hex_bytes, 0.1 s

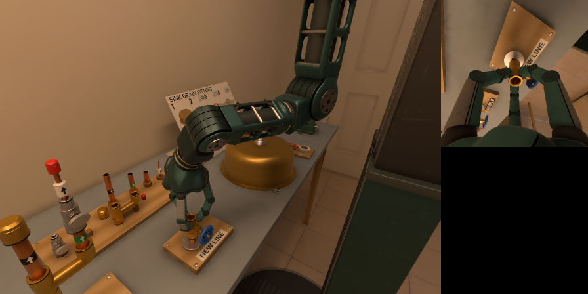R -67 376 384, 3 100 -5, 78 -6 -62, 18, tips 0 -14 150, 15 9 150, -17 10 151. Base. Camera 467, 0 44 90, 100 -1 0

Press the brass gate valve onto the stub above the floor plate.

8007FE806800800800C88800800800800800800800800800800800800
